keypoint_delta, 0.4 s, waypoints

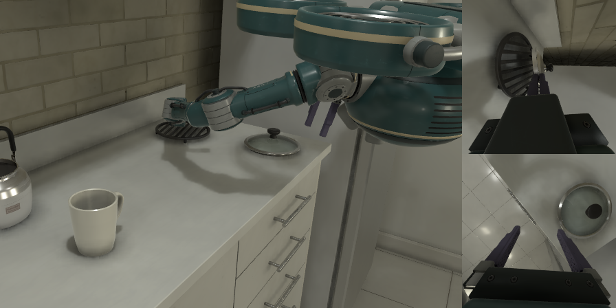R 267 409 1247, -25 97 -8, -31 0 95, 80. L -123 438 1387, 2 34 94, 0 -94 34, 2. Camera 523, 2 38 93, 100 -6 0

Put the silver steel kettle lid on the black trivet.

R500500500500500500500500500 L500514501497489505497515495
